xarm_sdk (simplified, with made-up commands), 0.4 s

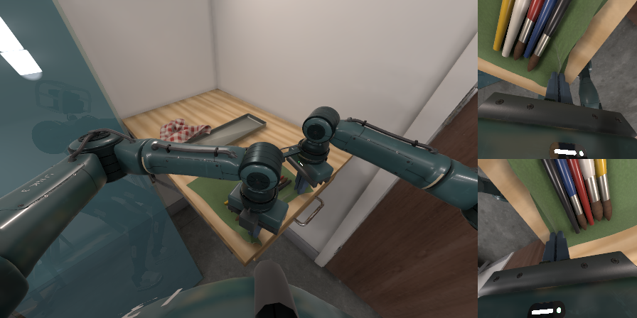R 471 -113 834, 0 0 -100, 84 54 0, 2. L 328 6 835, 0 0 -100, -40 -92 0, 2. Base. Head 8 42. Camera 112 12 1249, 74 10 -67, 14 -99 0
right.set_servo_cartesian([470.7, -112.6, 834.3, -179.9, 0.2, 122.3])
right.set_gripper_position(14)
left.set_servo_cartesian([327.6, 5.6, 834.6, -179.9, 0.2, -23.5])
left.set_gripper_position(14)
base.move(0.0, 0.0, 0.0)
head.move(7.9, 41.9)

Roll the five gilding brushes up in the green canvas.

right.set_servo_cartesian([478.8, -109.8, 853.4, -179.5, 0.0, 130.4])
right.set_gripper_position(0)
left.set_servo_cartesian([333.8, 11.5, 854.3, -180.1, 0.4, -30.9])
left.set_gripper_position(0)
